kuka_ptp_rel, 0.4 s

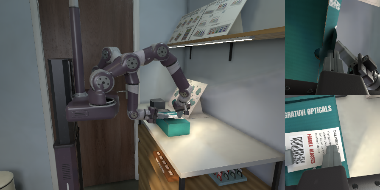R joints -7 59 0 89 -121 -37 44, 543 -14 979, 10 53 -84, 99 2 13, 0. L joints -50 40 66 76 53 -81 91, 455 -8 977, 98 6 -18, 18 1 98, 0. Torso joints 821. Base. Camera 62 -1061 1363, 21 95 -22, 98 -22 0

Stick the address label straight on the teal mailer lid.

R: PTP_REL {A1 0.00, A2 0.26, A3 0.02, A4 -0.22, A5 0.06, A6 0.00, A7 -0.06}
L: PTP_REL {A1 0.13, A2 -0.73, A3 -0.09, A4 0.54, A5 -0.07, A6 0.24, A7 -0.30}
L: GRIP(14.3)
